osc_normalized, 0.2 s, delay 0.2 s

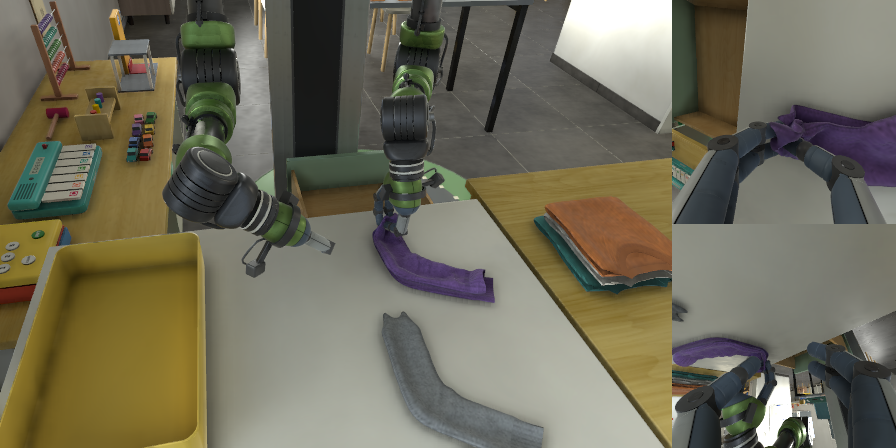R 539 -30 887, -54 34 -77, -53 -85 0, 51, tips 0 -34 146, 12 33 147, -12 33 147. L 410 133 817, -32 -10 -94, 90 29 -33, 0, tips 0 5 141, 12 -7 144, -12 -8 144. Base. Camera 1128 -34 1416, -76 7 -64, 5 100 4

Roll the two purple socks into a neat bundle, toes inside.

[0.000, 0.000, 0.000, 0.000, 0.000, 0.000, 0.20, 0.000, 0.000, 0.000, 0.000, 0.000, 0.000, 0.000, 0.000, 0.000, 0.062, 0.016, 0.001, -0.060, 0.181, 0.001, 1.00, 0.000, 0.000, 0.000, 0.000, 0.000, 0.000, 0.000, 0.000, 0.000, 0.000, 0.000, 0.000]
